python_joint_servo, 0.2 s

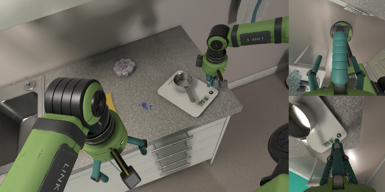R joints 44 106 -62 107 -83 71 -153, 305 -525 81, 0 0 -100, -41 -91 0, 5. L joints 127 1 -100 80 -52 88 -105, 406 -74 308, 0 0 -100, 0 -100 0, 102. Torso joints 800. Camera 223 4 748, 38 -46 -81, -88 -45 -16
right.servo_j([0.767, 1.845, -1.082, 1.860, -1.457, 1.230, -2.668])
right.gripper.move(0.005)
left.servo_j([2.218, 0.014, -1.750, 1.396, -0.904, 1.544, -1.828])
left.gripper.move(0.102)
torso.move(0.800)

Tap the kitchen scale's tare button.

right.servo_j([0.733, 1.836, -1.152, 1.858, -1.478, 1.134, -2.663])
right.gripper.move(0.008)
left.servo_j([2.218, 0.013, -1.750, 1.395, -0.905, 1.543, -1.829])
